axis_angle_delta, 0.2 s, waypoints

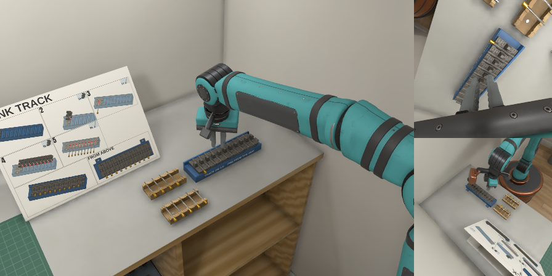R 681 200 109, 16 -9 -98, 45 89 -1, 15. Camera -109 496 824, 73 -24 -64, -32 -95 0

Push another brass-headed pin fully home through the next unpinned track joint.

position: -3.6 7.6 -0.9; rotation: -0.05 -0.20 0.98 22.5
